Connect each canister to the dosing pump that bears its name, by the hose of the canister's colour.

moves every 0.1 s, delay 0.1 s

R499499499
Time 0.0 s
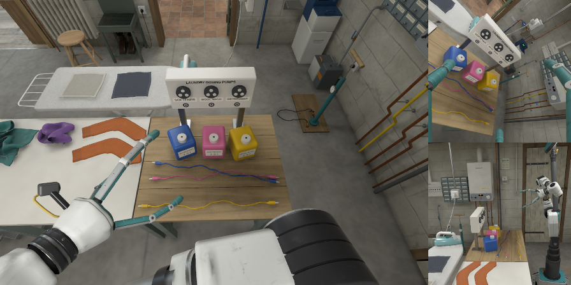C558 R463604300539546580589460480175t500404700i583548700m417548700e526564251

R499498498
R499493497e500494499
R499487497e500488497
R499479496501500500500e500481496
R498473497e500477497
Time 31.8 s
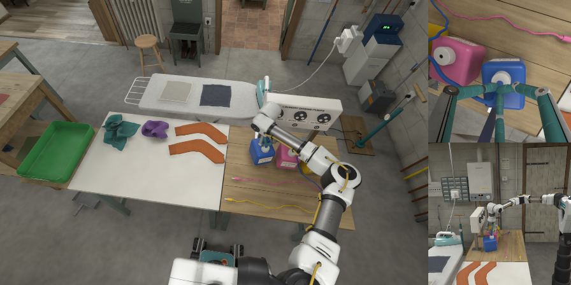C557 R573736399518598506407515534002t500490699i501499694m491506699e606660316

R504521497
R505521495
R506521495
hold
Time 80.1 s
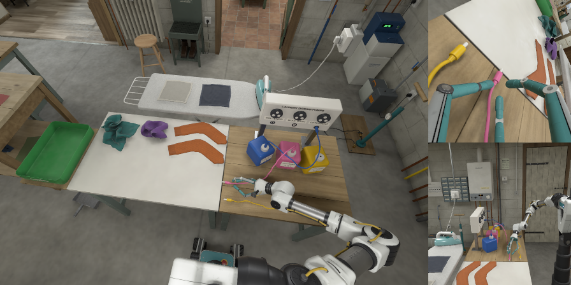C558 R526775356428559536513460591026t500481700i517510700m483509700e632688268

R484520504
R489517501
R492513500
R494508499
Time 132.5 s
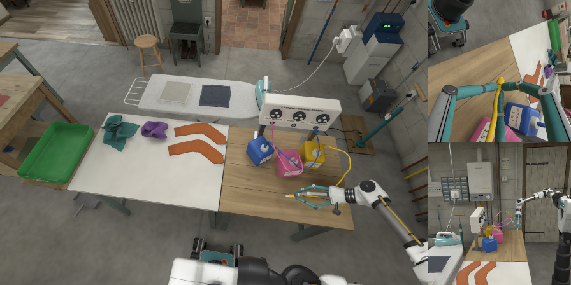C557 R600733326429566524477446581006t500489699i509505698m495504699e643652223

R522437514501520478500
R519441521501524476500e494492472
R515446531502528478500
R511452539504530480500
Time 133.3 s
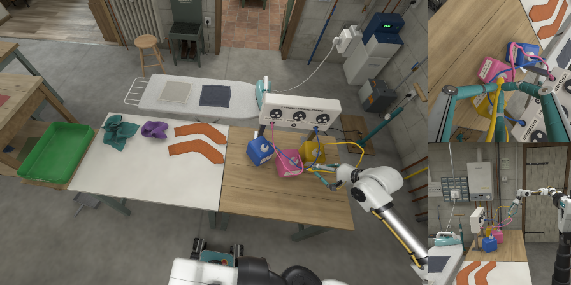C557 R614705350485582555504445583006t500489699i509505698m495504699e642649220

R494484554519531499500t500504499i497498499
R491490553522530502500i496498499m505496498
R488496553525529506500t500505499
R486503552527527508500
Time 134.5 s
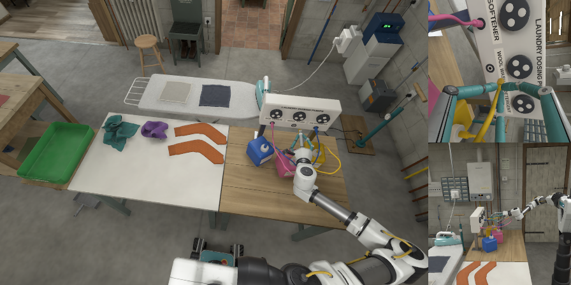C558 R608715398528526593568426500005t500489699i508505698m495504699e638680258

R497535516509505506500t500504499i497498499
R499524510504503503500m504497499
R499514505
R499505502500501501500
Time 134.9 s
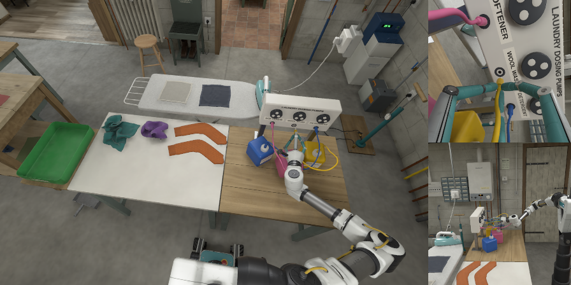C558 R608725403531520593571430492005t500489699i508505699m495504699e634687263

hold
R499499500
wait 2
R498498503501498500500
R498498507502496500500
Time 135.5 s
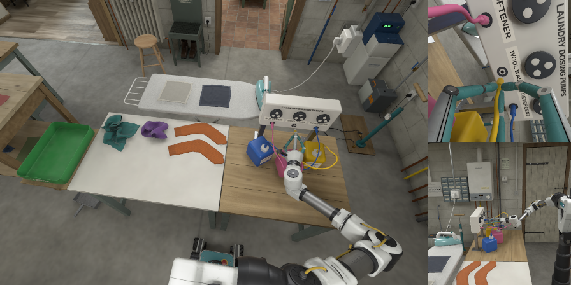C558 R608725403531521593572431492005t500489699i508505699m495504699e634688263

R499498509502494499500
R500499508502493499500
hold
R500499502
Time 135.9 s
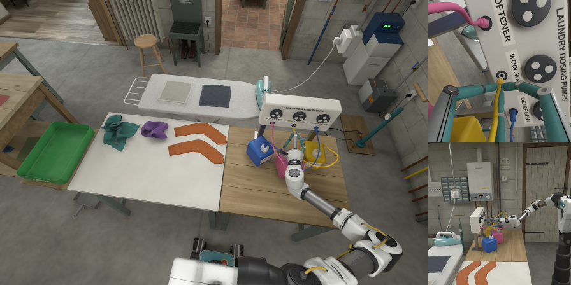C558 R608725406525519595572430495005t500489699i508505699m495504699e634687263

R499499500500498500500
hold
hold
hold
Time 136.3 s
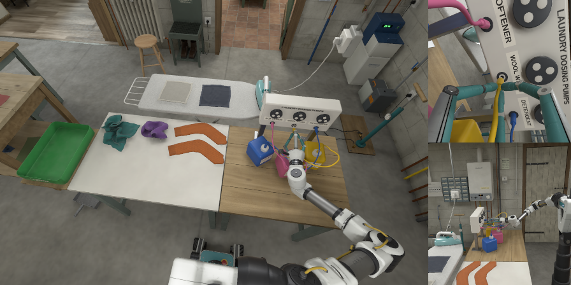C558 R608725407523519595572430496005t500489699i508505699m495504699e634687263

R499497501
R499497503
R499497504
R500498504
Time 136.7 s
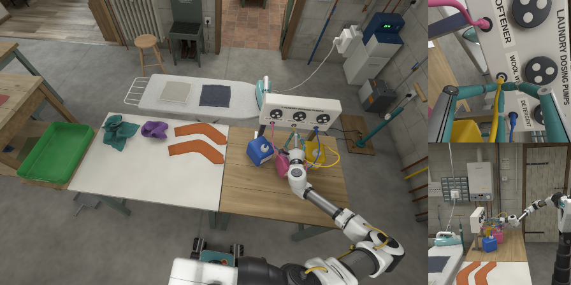C558 R608725407523519595572430496005t500489699i508505699m495504699e634687263

R500498503
R500499503
R500499504
R500499505
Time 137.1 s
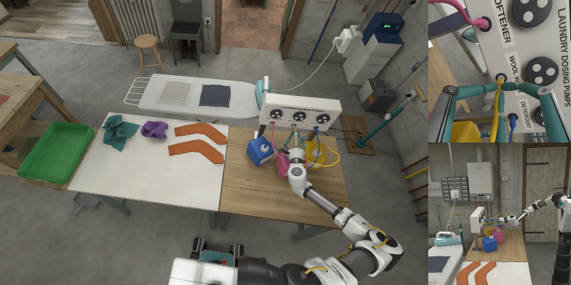C558 R609725409523519595572430496005t500489699i508505699m495504699e634687264

R499498505
R498497505
hold
Rt500505499i496498499m505496498
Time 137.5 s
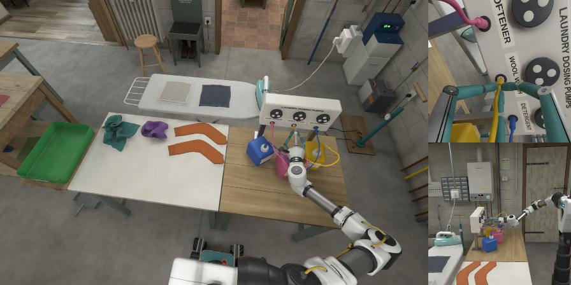C557 R609724410523519595572430496005t500489699i508505698m495504699e633688265

hold
Rt500506498i495497498m506495497
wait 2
R501500502
hold
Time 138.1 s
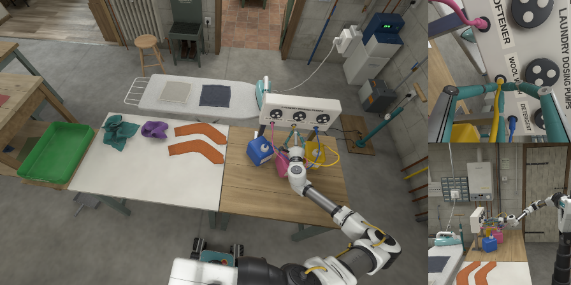C557 R609724410523519595572430496005t500490699i508505698m495504699e633688265

R502501503
R501501504
R501500507
R501499509
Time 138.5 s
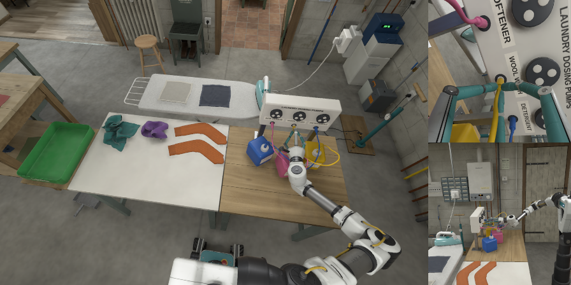C557 R609725411523519595572430496005t500490699i508505698m495504699e633688266

R501498512
R500497513
R500497514e497499510
R501497517
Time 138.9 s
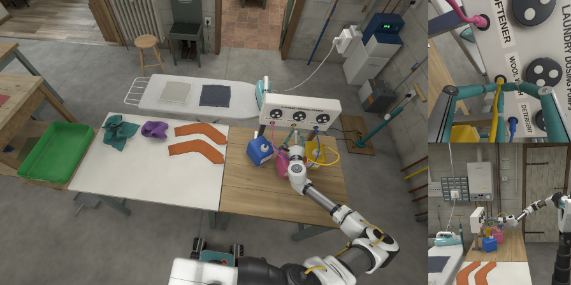C557 R609725413523519595572430496005t500489699i507505697m494504698e632688268

R501497519
R502496520
R502496519
hold
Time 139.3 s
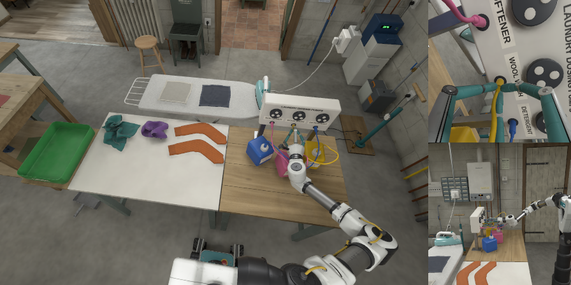C557 R610725416523519595572430497005t500489699i505505696m492503699e632688270

hold
hold
R500498507
R499499500
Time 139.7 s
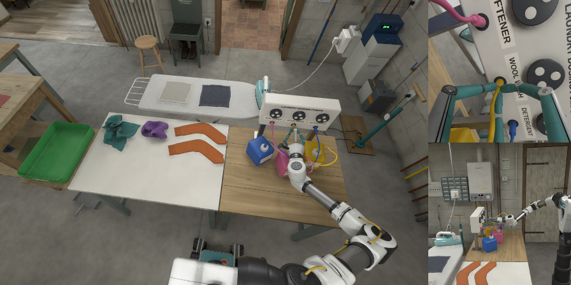C557 R610725416523520595572430497005t500488699i505505696m492503699e632688271

R499500497
R499499495
R498499494
R498498494
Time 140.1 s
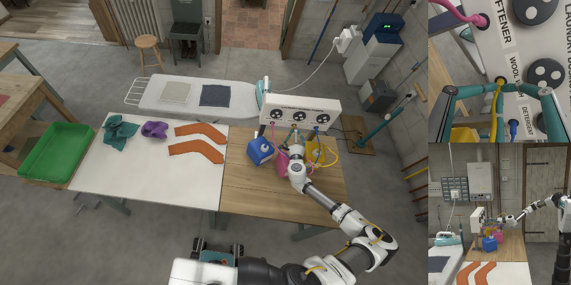C557 R610725413523519595572430496006t500489699i506506698m493504699e632688267

R498498494t500505499m506495498
Ri498497500m506496498
Ri497497499
Rt500506498i496497499m507496497
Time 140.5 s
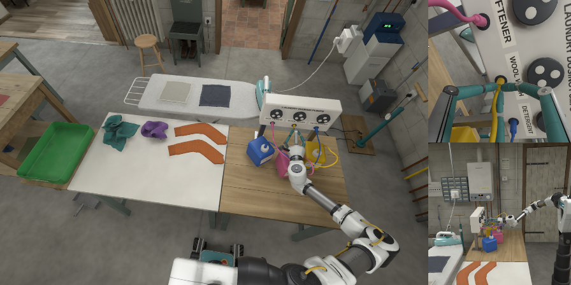C558 R610725412523519595572431496005t500489700i507505698m494504700e633688265

Rt500507498m508495497
hold
Rm507495497
Rt500503498i500499499m503498498
Rt500496499i506503500m495502499
Rt500492500i510505501m490505500
Rt500492500m489506500
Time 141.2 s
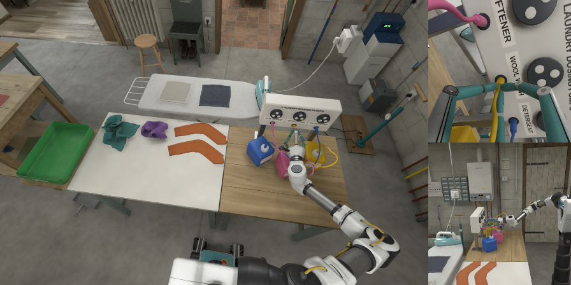C558 R610725411523519595572431496009t500487699i510506698m492505699e633688265

Ri505503501m493504500
Rt500499500
hold
hold
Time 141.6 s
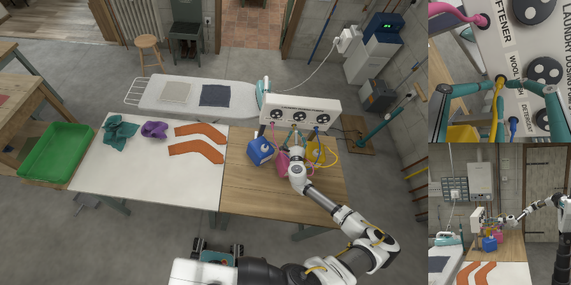C558 R610725411523519595572431496026t500481700i516509699m483510699e633688265

R498497498
R497494497
R495489493
R493481490
R492471485498500501500e509483491
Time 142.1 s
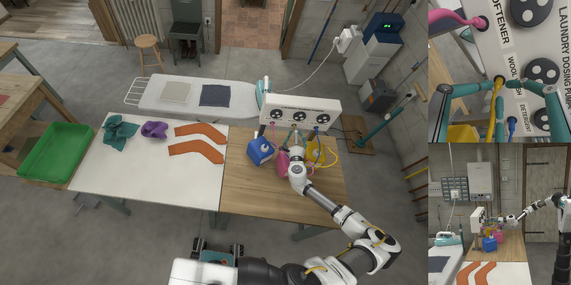C558 R609723410523519595572431496026t500481700i516509699m483510699e634687264

R491460483496500501500t500497500i503502500m498501500e512475490
R491449481493500502500e514467489
R492442482490501502500
R494443484488500503500
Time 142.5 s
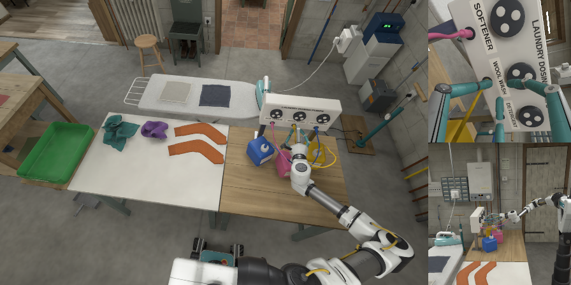C558 R607709405523525594573432500031t500478700i519511699m481511699e637678262

R495448487487500503500
R496459490489500502500
R496470492492500501500
R497482495495500501500
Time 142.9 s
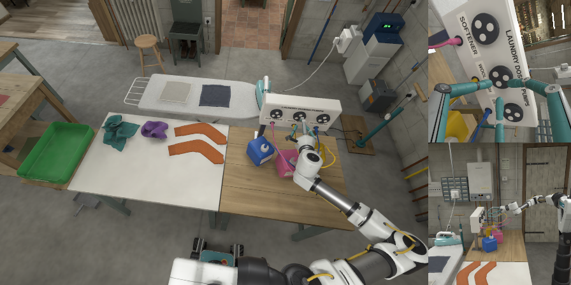C558 R606696401522537590575434509032t500478700i519511699m481511699e640670261

hold
hold
hold
hold
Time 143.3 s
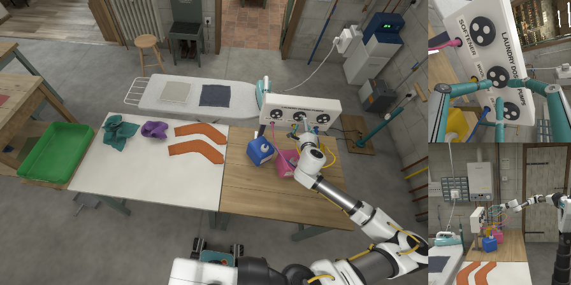C558 R606694401522539589575435510032t500478700i519511699m481511699e640669261

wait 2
R501498493501500498500
R505497486501499496500
R513496471502499493500
R520495458502499491500
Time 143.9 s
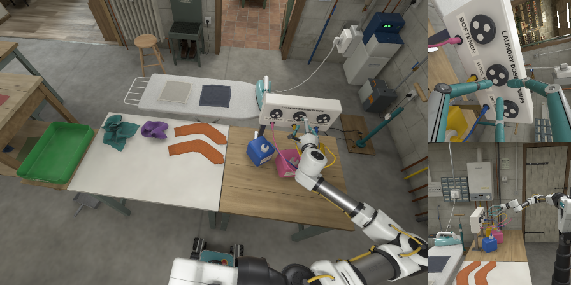C558 R607694397523537590573432509032t500478700i519511699m481511699e641668257

R528494443502499488500
R534494433503499485500
R536494426502499484500
R537496423501499483500
